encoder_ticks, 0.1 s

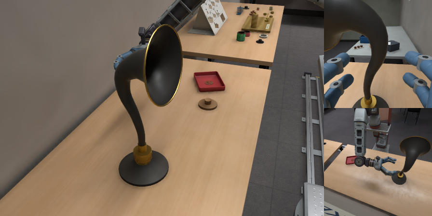R joints -11 66 70 88 84 -45, 854 378 285, -14 99 -9, 99 14 -2, 80, tips 18 -48 146, 18 48 147, -18 48 147, -18 -48 146. Torso joints 534. Camera 478 1095 677, 31 -78 -54, -93 -36 -2
1925,2798,2845,3054,3005,1538,80,18,-48,146,18,48,147,-18,48,147,-18,-48,146,534

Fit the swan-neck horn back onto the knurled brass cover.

1937,2797,2847,3046,3014,1537,80,18,-48,146,18,48,147,-18,48,147,-18,-48,146,534
